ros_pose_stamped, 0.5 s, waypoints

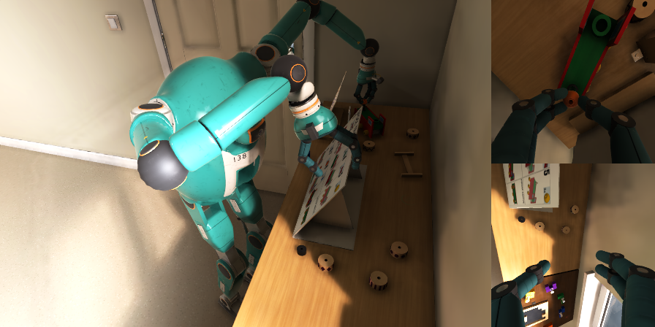R 498 -79 401, 41 13 -90, 79 45 43, 68, tips 0 -43 145, 12 42 146, -12 41 147. L 199 688 116, 0 2 -100, -30 -95 -2, 13, tips 0 15 145, 12 -16 146, -12 -16 146. Base. Camera 790 -620 907, -57 53 -62, 74 66 -11
right_pose: {position: {x: 0.4979, y: -0.0787, z: 0.4006}, orientation: {x: 0.499, y: 0.838, z: 0.168, w: 0.147}}
right_gripper: {position: 0.0677}
right_thumb: {thumb_x: 0.0000, thumb_y: -0.0433, thumb_z: 0.1449}
right_index: {index_x: 0.0115, index_y: 0.0416, index_z: 0.1463}
right_middle: {middle_x: -0.0115, middle_y: 0.0414, middle_z: 0.1467}
left_pose: {position: {x: 0.1994, y: 0.6881, z: 0.1155}, orientation: {x: -0.988, y: 0.153, z: 0.002, w: 0.009}}
left_gripper: {position: 0.0134}
left_thumb: {thumb_x: 0.0000, thumb_y: 0.0148, thumb_z: 0.1446}
left_index: {index_x: 0.0115, index_y: -0.0157, index_z: 0.1462}
left_middle: {middle_x: -0.0115, middle_y: -0.0158, middle_z: 0.1458}
base: {forward: 0.0000, left: 0.0000, turn_left: 0.000}

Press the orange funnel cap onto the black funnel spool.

right_pose: {position: {x: 0.4980, y: -0.0786, z: 0.4003}, orientation: {x: 0.499, y: 0.838, z: 0.168, w: 0.147}}
right_gripper: {position: 0.0683}
right_thumb: {thumb_x: 0.0000, thumb_y: -0.0435, thumb_z: 0.1449}
right_index: {index_x: 0.0115, index_y: 0.0419, index_z: 0.1463}
right_middle: {middle_x: -0.0115, middle_y: 0.0418, middle_z: 0.1467}
left_pose: {position: {x: 0.1993, y: 0.6883, z: 0.1151}, orientation: {x: -0.988, y: 0.153, z: 0.003, w: 0.009}}
left_gripper: {position: 0.0243}
left_thumb: {thumb_x: 0.0000, thumb_y: 0.0198, thumb_z: 0.1444}
left_index: {index_x: 0.0115, index_y: -0.0220, index_z: 0.1462}
left_middle: {middle_x: -0.0115, middle_y: -0.0216, middle_z: 0.1459}
base: {forward: 0.0000, left: 0.0001, turn_left: 0.000}
